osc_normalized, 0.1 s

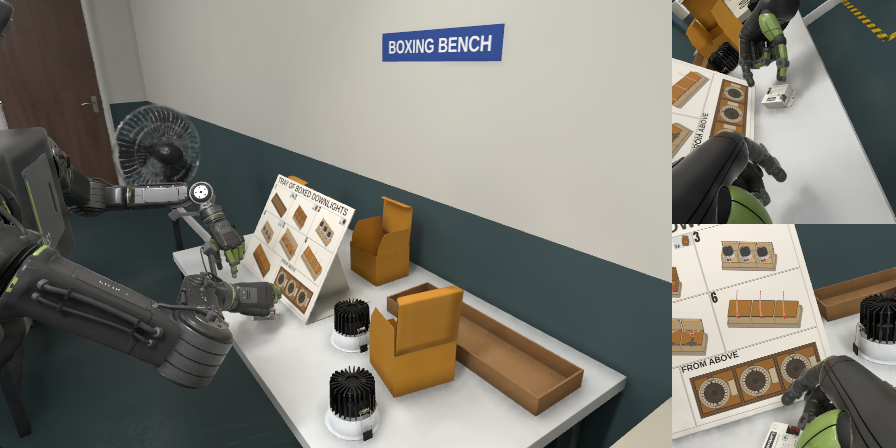R 460 148 57, 25 72 -64, 95 -29 4, 37, tips 15 11 125, 15 82 126, 6 43 74, -10 40 65, -21 39 59. L 404 356 51, 0 0 -100, -43 90 0, 36, tips 15 -11 124, 15 -82 125, 7 -43 74, -10 -40 66, -21 -39 59. Base. Camera 300 -825 613, 32 88 -36, 93 -36 -3

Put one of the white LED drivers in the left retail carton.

[0.001, -0.001, -0.056, 0.000, 0.000, 0.000, 0.15, 0.000, -0.036, 0.004, 0.000, 0.040, 0.004, 0.000, 0.000, 0.000, 0.000, 0.000, 0.000, 0.000, 0.000, 0.000, 0.000, 0.000, 0.000, 0.000, 0.000, 0.000, 0.24, 0.000, 0.000, 0.000, 0.000, 0.000, 0.000, 0.000, 0.000, 0.000, 0.000, 0.000, 0.000, 0.000, 0.000, 0.000, 0.000, 0.000, 0.000]
